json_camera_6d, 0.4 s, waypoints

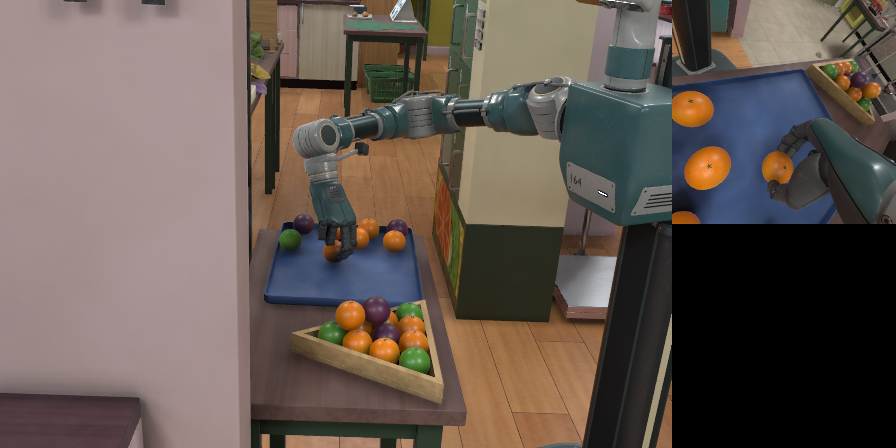R -1 46 1534, -13 83 54, 48 53 -70, 39, tips 15 20 124, 23 73 125, 6 73 125, -10 40 63, -21 40 57. Camera 1419, 3 -93 -37
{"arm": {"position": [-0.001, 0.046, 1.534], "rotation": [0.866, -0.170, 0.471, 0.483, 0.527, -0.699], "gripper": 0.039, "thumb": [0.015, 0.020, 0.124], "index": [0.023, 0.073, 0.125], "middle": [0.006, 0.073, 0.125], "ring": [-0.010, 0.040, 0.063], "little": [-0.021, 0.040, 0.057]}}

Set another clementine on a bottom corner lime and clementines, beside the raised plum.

{"arm": {"position": [0.015, 0.023, 1.483], "rotation": [0.866, -0.169, 0.471, 0.484, 0.526, -0.699], "gripper": 0.023, "thumb": [0.016, 0.030, 0.122], "index": [0.023, 0.067, 0.124], "middle": [0.006, 0.066, 0.124], "ring": [-0.010, 0.040, 0.060], "little": [-0.021, 0.040, 0.053]}}
